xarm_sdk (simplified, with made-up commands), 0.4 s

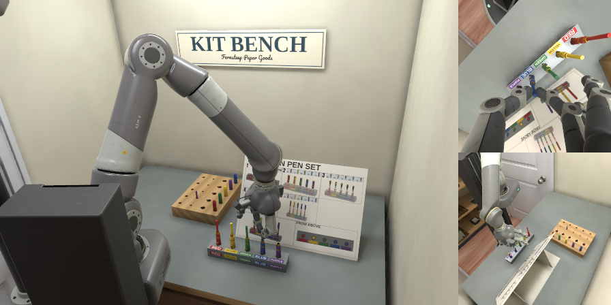R 302 -353 134, 8 6 -100, 86 50 10, 3, tips 0 -15 175, 30 98 175, 0 11 178, -30 95 176. Base. Camera -603 -365 875, 89 10 -45, 8 -100 -6
arm.set_servo_cartesian([301.6, -352.8, 133.8, 174.3, -0.4, 119.9])
arm.set_gripper_position(15)
arm.move_thumb(0.0, -14.9, 175.1)
arm.move_index(30.3, 97.8, 175.4)
arm.move_middle(0.0, 11.1, 177.6)
arm.move_ring(-30.3, 94.8, 176.1)
base.move(0.0, 0.0, 0.0)

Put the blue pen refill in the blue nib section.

arm.set_servo_cartesian([302.1, -352.3, 147.2, 174.3, -0.4, 119.9])
arm.set_gripper_position(82)
arm.move_thumb(0.0, -22.2, 175.4)
arm.move_index(30.3, 101.6, 173.5)
arm.move_middle(0.0, 19.3, 177.9)
arm.move_ring(-30.3, 99.3, 174.1)
